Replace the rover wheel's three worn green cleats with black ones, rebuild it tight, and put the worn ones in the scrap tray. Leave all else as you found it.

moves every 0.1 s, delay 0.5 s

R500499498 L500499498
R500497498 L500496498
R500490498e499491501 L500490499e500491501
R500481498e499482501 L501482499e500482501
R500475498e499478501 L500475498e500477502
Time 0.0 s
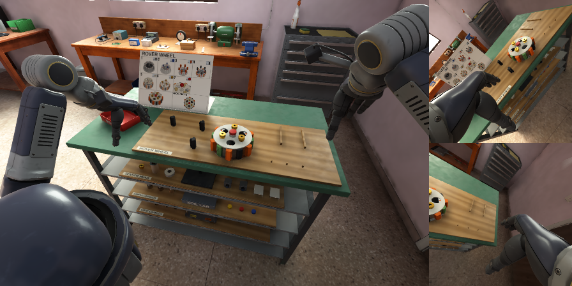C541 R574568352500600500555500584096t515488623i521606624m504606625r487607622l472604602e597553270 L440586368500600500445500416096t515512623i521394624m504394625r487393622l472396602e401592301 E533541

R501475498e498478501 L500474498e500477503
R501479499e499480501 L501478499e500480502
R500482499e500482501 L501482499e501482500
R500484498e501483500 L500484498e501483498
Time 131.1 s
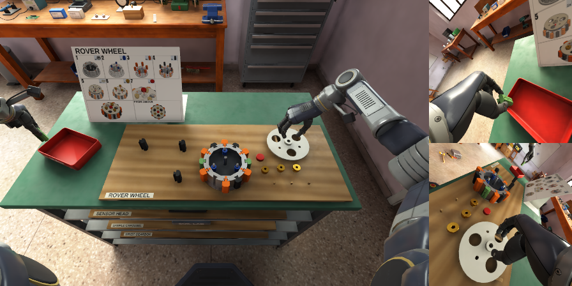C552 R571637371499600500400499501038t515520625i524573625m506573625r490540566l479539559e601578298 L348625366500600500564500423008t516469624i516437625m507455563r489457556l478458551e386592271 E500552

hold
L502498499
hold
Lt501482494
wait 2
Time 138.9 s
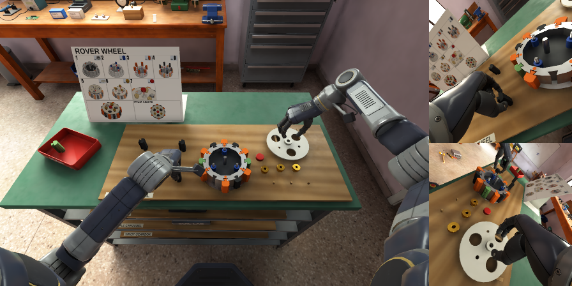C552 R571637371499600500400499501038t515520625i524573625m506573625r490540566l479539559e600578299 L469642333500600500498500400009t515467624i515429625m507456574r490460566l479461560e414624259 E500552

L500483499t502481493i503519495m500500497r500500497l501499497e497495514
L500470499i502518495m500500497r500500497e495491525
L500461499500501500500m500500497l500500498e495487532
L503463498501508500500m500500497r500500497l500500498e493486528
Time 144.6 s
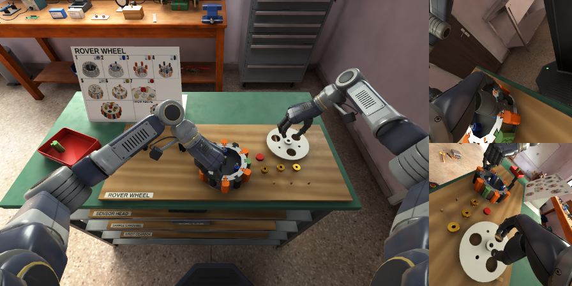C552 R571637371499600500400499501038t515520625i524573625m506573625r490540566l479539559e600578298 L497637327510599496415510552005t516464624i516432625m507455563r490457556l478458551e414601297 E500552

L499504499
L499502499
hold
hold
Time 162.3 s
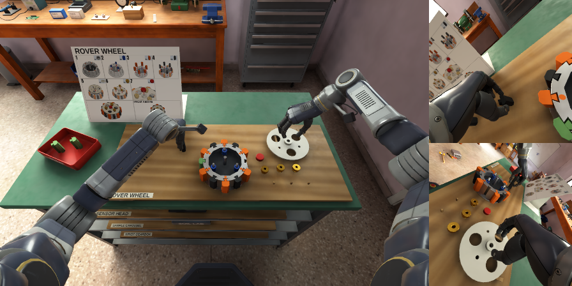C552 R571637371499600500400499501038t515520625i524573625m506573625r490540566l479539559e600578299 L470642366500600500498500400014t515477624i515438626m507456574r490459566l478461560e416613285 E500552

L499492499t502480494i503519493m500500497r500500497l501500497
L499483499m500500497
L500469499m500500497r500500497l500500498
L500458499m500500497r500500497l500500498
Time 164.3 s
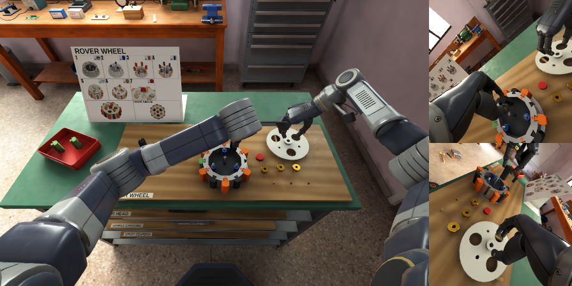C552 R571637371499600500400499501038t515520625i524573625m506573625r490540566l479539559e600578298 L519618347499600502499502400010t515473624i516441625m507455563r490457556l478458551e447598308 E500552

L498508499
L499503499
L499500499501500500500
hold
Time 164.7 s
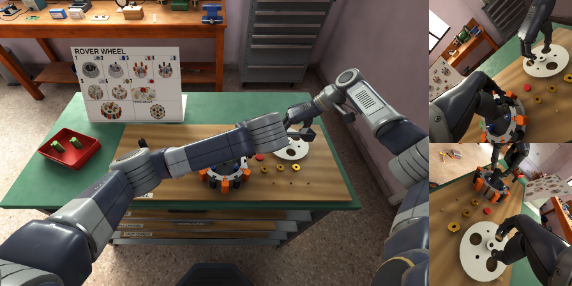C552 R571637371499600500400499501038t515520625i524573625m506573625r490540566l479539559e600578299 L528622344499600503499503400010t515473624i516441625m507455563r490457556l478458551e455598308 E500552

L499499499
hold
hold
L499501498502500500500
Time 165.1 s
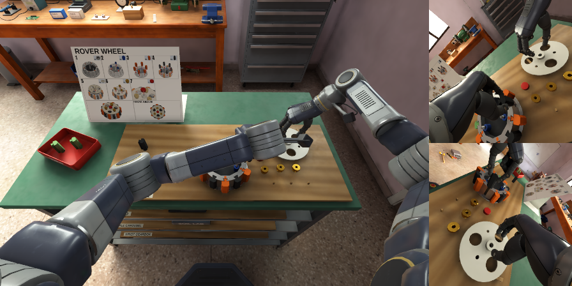C552 R571637371499600500400499501038t515520625i524573625m506573625r490540566l479539559e600578298 L529626344499600503499503400010t515473624i516441625m507455563r490457556l478458551e454600306 E500552

L499503497504500500500
L499504498
L499504499501499500500
L499503497
L499502495
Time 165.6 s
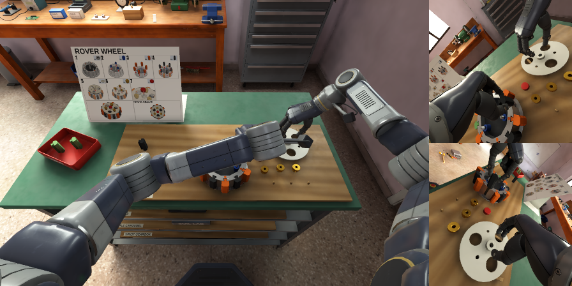C552 R571637371499600500400499501038t515520625i524573625m506573625r490540566l479539559e600578298 L529626344499600504499504400010t515473624i516441625m507455563r490457556l478458551e454600306 E500552

L499501495
L499500496
L499501497499500500500
L499502499497500500500
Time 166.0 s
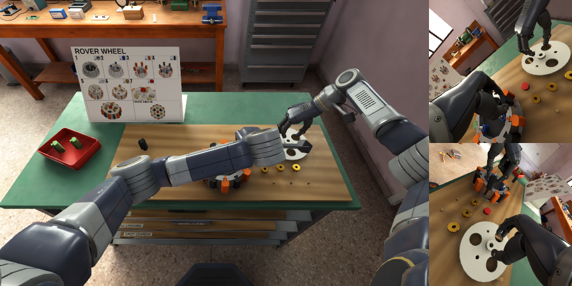C552 R571637371499600500400499501038t515520625i524573625m506573625r490540566l479539559e600578299 L529628343499600507500507400010t515473624i516441625m507455563r490457556l478458551e454602306 E500552

L499503501495501500500
L498504503494501500500
L498505504494500500500
L499505503495500500500
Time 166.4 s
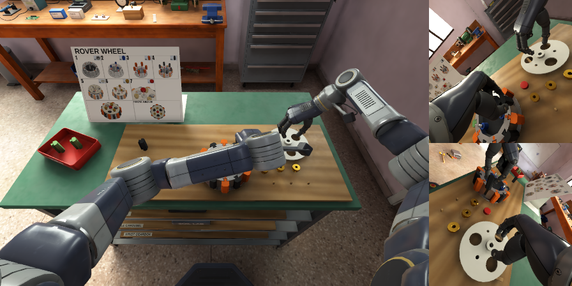C552 R571637371499600500400499501038t515520625i524573625m506573625r490540566l479539559e600578298 L529629342499600507500507400010t515473624i516441625m507455563r490457556l478458551e454602305 E500552

L499504502496500499500
L499503501
L498504500
L499505499
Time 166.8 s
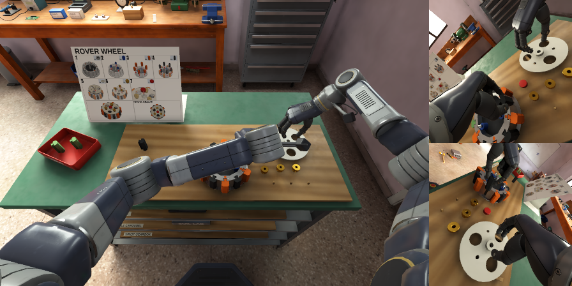C552 R571637371499600500400499501038t515520625i524573625m506573625r490540566l479539559e600578298 L528630343499600500499500400010t515473624i516441625m507455563r490457556l478458551e454602305 E500552

L499505499
L499504499
L499504499e499498502
L499505499
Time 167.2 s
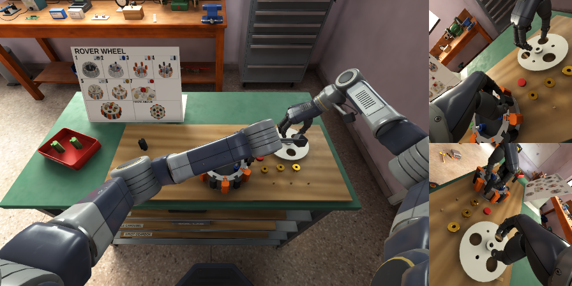C552 R571637371499600500400499501038t515520625i524573625m506573625r490540566l479539559e600578298 L529632344499600495499495400010t515473624i516441625m507455563r490457556l478458551e454602305 E500552

L499505499
L499505499
L499504499
L499504499
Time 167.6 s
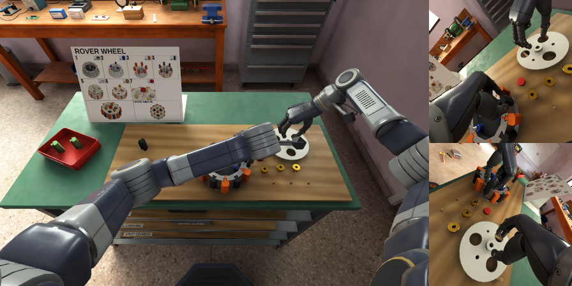C552 R571637371499600500400499501038t515520625i524573625m506573625r490540566l479539559e600578298 L529635344499600496499496400010t515473624i516441625m507455563r490457556l478458551e454603304 E500552

L499505499
L499505499
L499504499
L499504499
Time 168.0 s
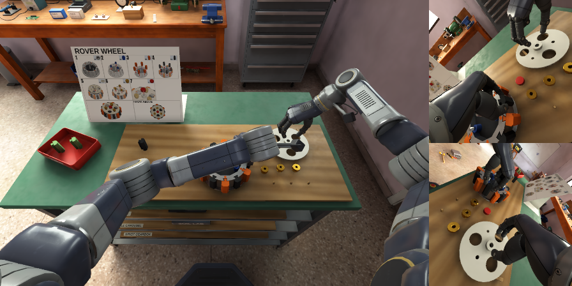C552 R571637371499600500400499501038t515520625i524573625m506573625r490540566l479539559e600578298 L529637344499600496499496400010t515473624i516441625m507455563r490457556l478458551e453603304 E500552

L499504499
hold
hold
Lt503485496i503516494
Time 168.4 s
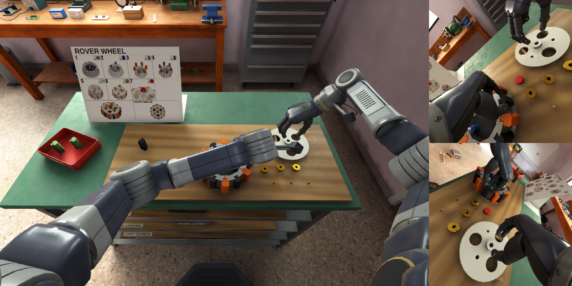C552 R571637371499600500400499501038t515520625i524573625m506573625r490540566l479539559e600578298 L529639344499600496499496400010t515473624i516441625m507455563r490457556l478458551e453604304 E500552

L499498499t501494499i501506498
Lt500501500i500499500
Lt499502500i499498500
Lt499503500i499497500
Lt500504500i500497500
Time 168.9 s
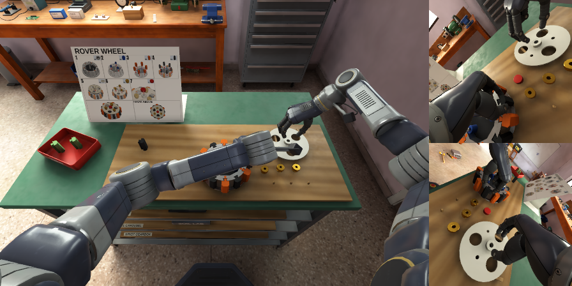C552 R571637371499600500400499501038t515520625i524573625m506573625r490540566l479539559e600578299 L529641344499600496499496400010t515473624i516441625m507455563r490457556l478458551e453605303 E500552

Li500497500
hold
hold
L499493499
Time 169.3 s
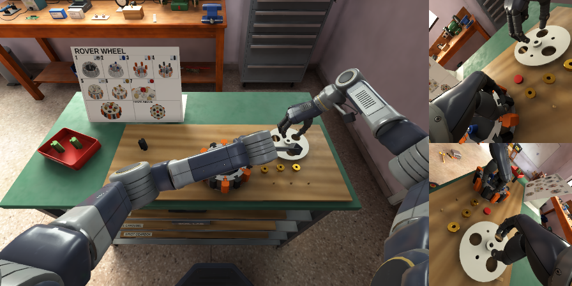C552 R571637371499600500400499501038t515520625i524573625m506573625r490540566l479539559e600578298 L529640344499600496499495400013t515475624i515438626m507455563r490457556l478458551e453605303 E500552

L498484499t499501500i499498500
L497473499t499500500i500496500m500500502r500501502l500501501
L491468499t500497500l500500503
L472477498m500501507r500502506l500501504e481497503
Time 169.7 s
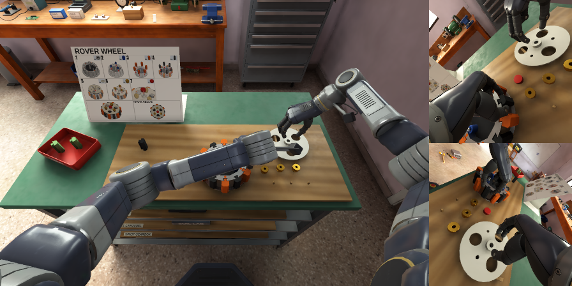C552 R571637371499600500400499501038t515520625i524573625m506573625r490540566l479539559e600578299 L529640344499600496499496400017t515478624i515436626m507455563r490457556l478458551e453605303 E500552

L452491498501500500500t500497500m499500506r500501503l501502506e461508494
L442500498502500500500m499500506r500502506e453516485
L441502497502500500500m500500502r500501505l501500502e453517479
L446502497502500500500m500500502l500500502e458515476
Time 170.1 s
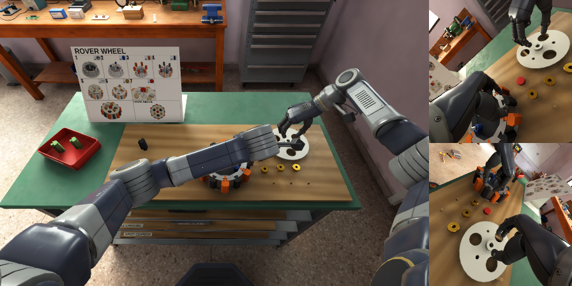C552 R571637371499600500400499501038t515520625i524573625m506573625r490540566l479539559e600578298 L528634344500600496499496400019t515479624i515434626m507455563r490457556l478458551e453603305 E500552

L453502498m500500502e465512475
L467501498r500500501e476507482
L481500499501500500500m500500502l501501501
L490500499
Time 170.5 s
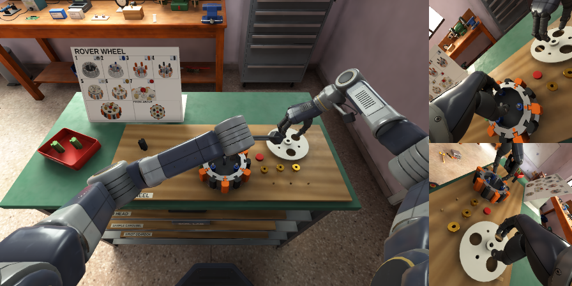C552 R571637371499600500400499501038t515520625i524573625m506573625r490540566l479539559e600578298 L510628344500600498499498400017t515476624i515431626m506455570r490459562l478460557e439606302 E500552

L495500499500500501500
Lm500501501
hold
hold
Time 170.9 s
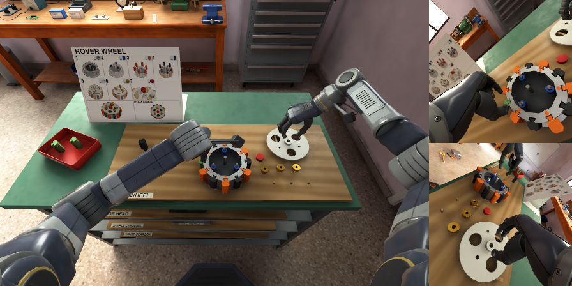C552 R571637371499600500400499501038t515520625i524573625m506573625r490540566l479539559e600578299 L491629343500600500499500400017t515475624i515431626m506456572r490460566l478460559e423611292 E500552

L499507499
L499515500
L499518500
L499519499
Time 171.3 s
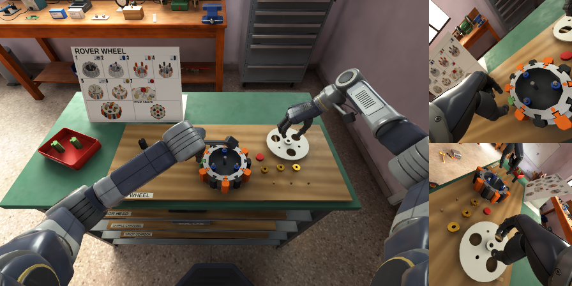C552 R571637371499600500400499501038t515520625i524573625m506573625r490540566l479539559e600578299 L488629343500600500499500400017t515475624i515431626m506456574r490460566l479461560e421612290 E500552

L500516499
L499511499
L499507499
hold
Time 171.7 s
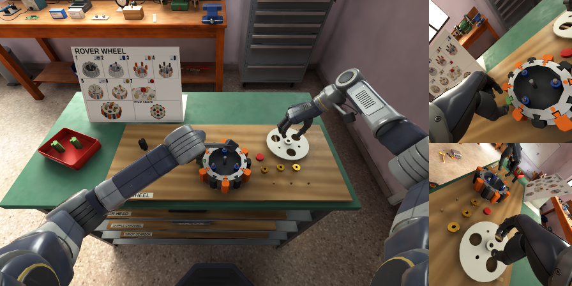C552 R571637371499600500400499501038t515520625i524573625m506573625r490540566l479539559e600578299 L488634344499600500499500400016t515475624i515431626m506457574r490460566l479461560e421613289 E500552

hold
L500500499t500497501i499505500
Lt500496500i500506500
Lt500495500i500506500
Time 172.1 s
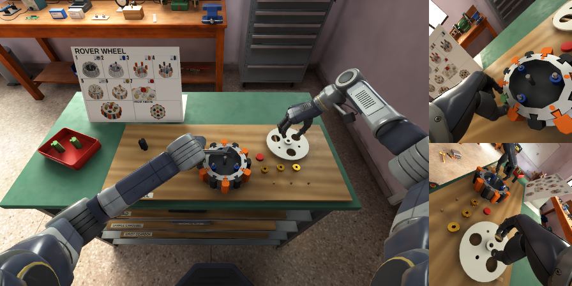C552 R571637371499600500400499501038t515520625i524573625m506573625r490540566l479539559e600578299 L488640344500600500499500400016t515475624i515431626m506457574r490460566l479461560e421616285 E500552

Lt500494500i501507500
Lt501496499i501505499
Lt501489497i502512496m500500498r500500498l500499498
Lt502482494i503519493m500500497r500500497l501500497
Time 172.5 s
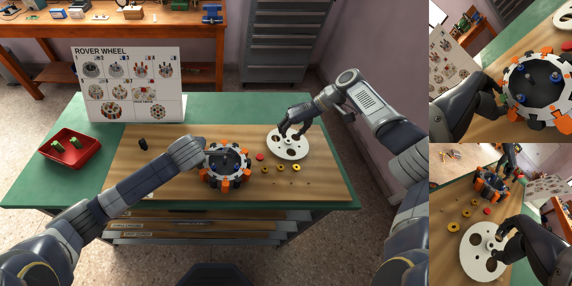C552 R571637371499600500400499501038t515520625i524573625m506573625r490540566l479539559e600578299 L488640344500600500499500400014t515474625i515433626m506457574r490460566l479461560e421616284 E500552

Lt502480493i503520492m500500497l501500497
Lt502479493i503520492m500500497r500500497l501500497
Lm500500497r500500497
Lm500500497l500500498
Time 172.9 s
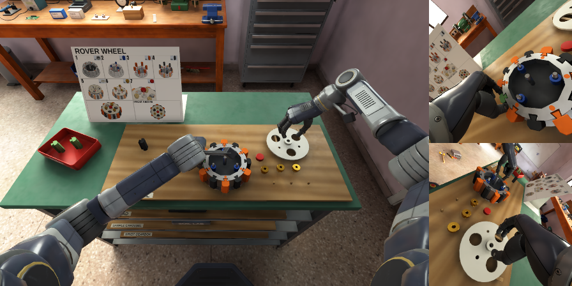C552 R571637371499600500400499501038t515520625i524573625m506573625r490540566l479539559e600578299 L488640344500600500499500400010t515472625i515437626m506457574r490460566l479461560e421616284 E500552

Lm500500497r500500497l500500498
hold
Lm500500497r500499497l500499498
hold
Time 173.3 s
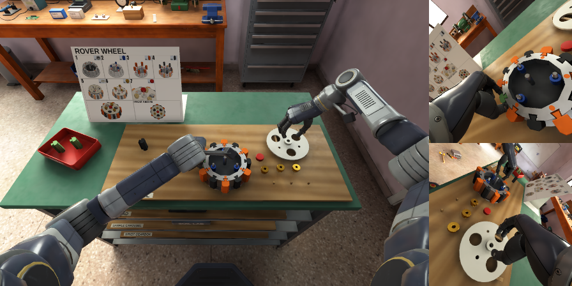C552 R571637371499600500400499501038t515520625i524573625m506573625r490540566l479539559e600578299 L488640344500600500499500400008t515471624i515438625m506456570r490460562l479461556e421616284 E500552

L499498499m500500497r500499498l500499498
L499493499
L499487499e498493509
L499481499m500499499r500499499l500499499
L500477498
L500475499
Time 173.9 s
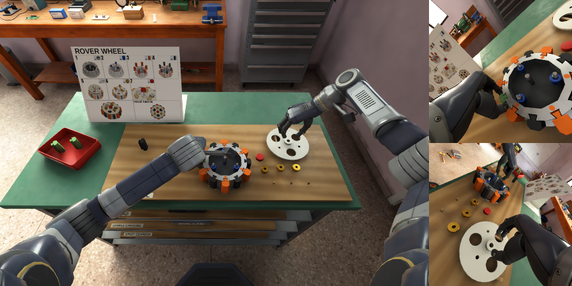C552 R571637371499600500400499501038t515520625i524573625m506573625r490540566l479539559e600578299 L488640344500600500499500400008t515471624i515438625m507456566r490460558l479460553e421616284 E500552

L500475499r499498499
L499476499
L498476499
L491477500500499500500e497488511
